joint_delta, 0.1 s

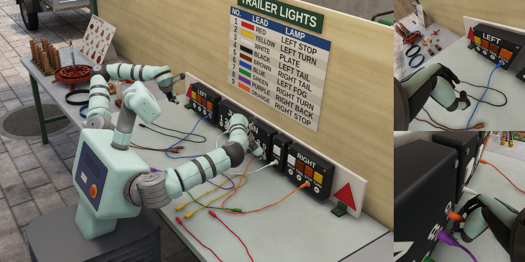R joints 117 34 -91 66 -138 102 -48, 729 -80 851, 52 29 -81, 1 -94 -33, 7, tips 14 25 90, 16 51 91, 6 38 52. L joints 146 92 -105 117 -128 114 -78, 540 313 992, 33 -30 -90, -16 -95 26, 12, tips 15 -22 90, 14 -57 91, 5 -37 62. Torso joints 98. Base. Camera -393 -1303 1918, 47 73 -50, 84 -54 0

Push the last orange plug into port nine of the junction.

R506504500503503504496499t500500500i500500500m500500500 L500500500500500500500499t500500500i500500500m500500501 B500500500
